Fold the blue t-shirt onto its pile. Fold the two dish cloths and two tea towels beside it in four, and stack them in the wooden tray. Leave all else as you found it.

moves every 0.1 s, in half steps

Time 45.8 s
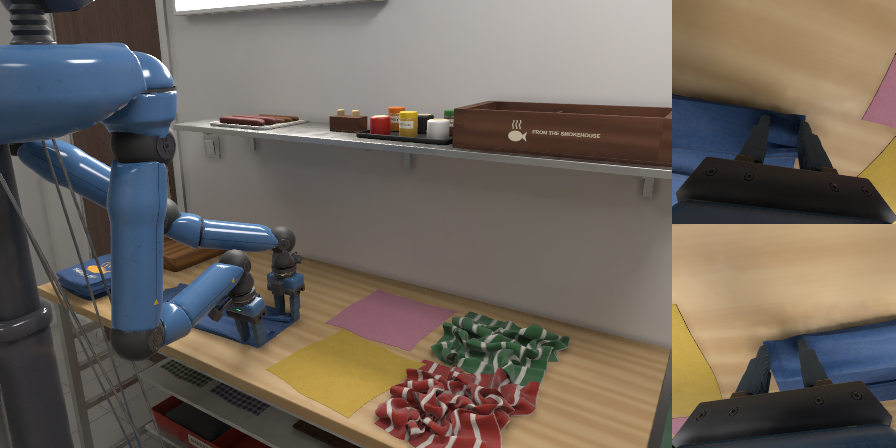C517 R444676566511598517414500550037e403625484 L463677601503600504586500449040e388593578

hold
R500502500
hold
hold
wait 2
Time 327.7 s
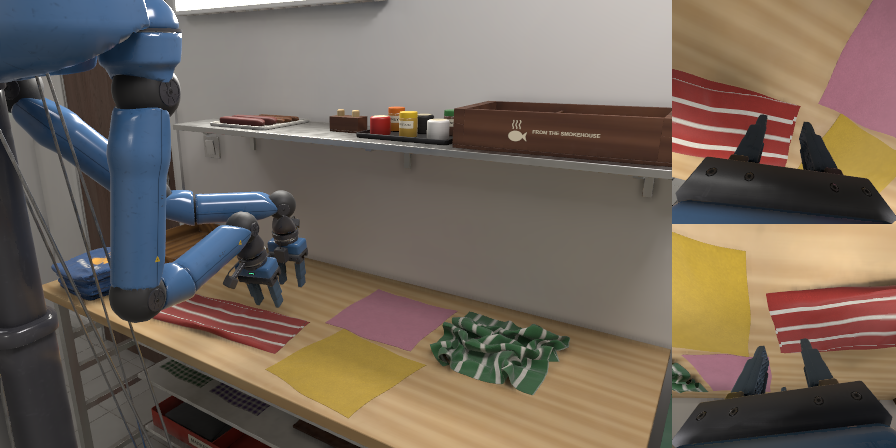C517 R456648564518594528408506540046e409601477 L468649596507599512592498460047e387578568

R496546502e499538498 L498546501e503538501
R496538502e500540500 L496540502e500540500
R500536500e500540500 L498538501e500542500
R502540499e500540500 L500540500e500540500
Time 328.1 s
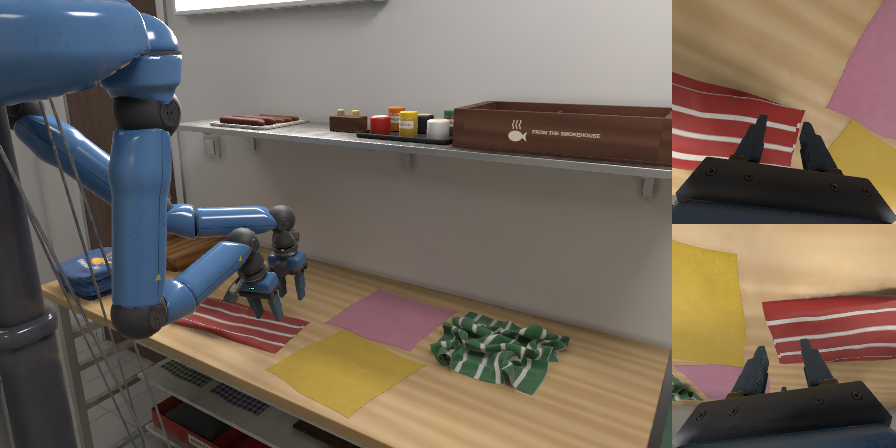C517 R455659565519594528408506540046e409610477 L467660596508599512592498460047e387587568

R502538499e500540500 L502538499e500540500
R500534500e500540500 L502534499e499542498
R498526501e501540502 L499524498e497542499
Re500522500 L497510499e497524499
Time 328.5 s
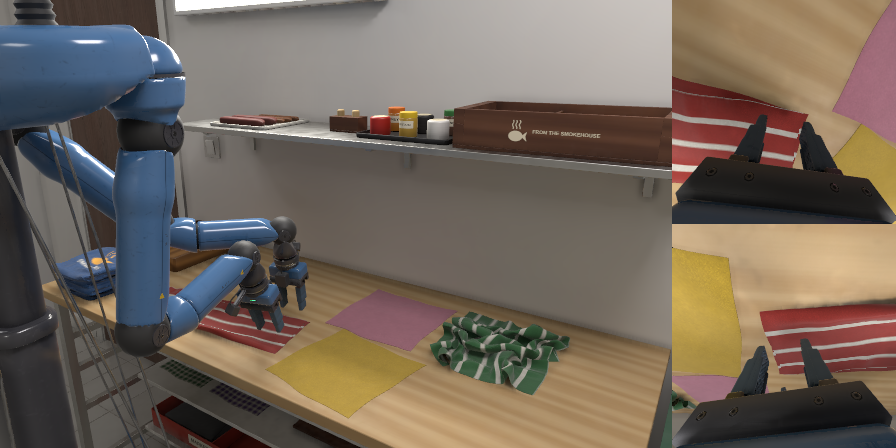C517 R456666564519594528408506540046e409619477 L468667596507599512592498460047e387596568

hold
hold
R501502497 L500502500
hold
